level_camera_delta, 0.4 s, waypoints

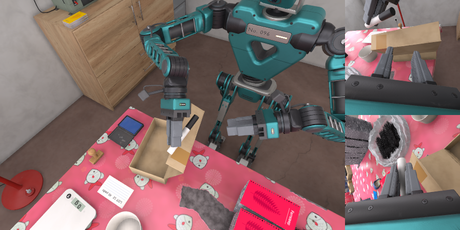R -34 491 272, -7 66 -75, -47 64 60, 16. L 143 517 330, -95 30 11, 25 46 85, 38. Camera 778, -6 80 60, 100 8 0

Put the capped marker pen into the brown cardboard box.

R455521525503480528484 L475552538520489477471
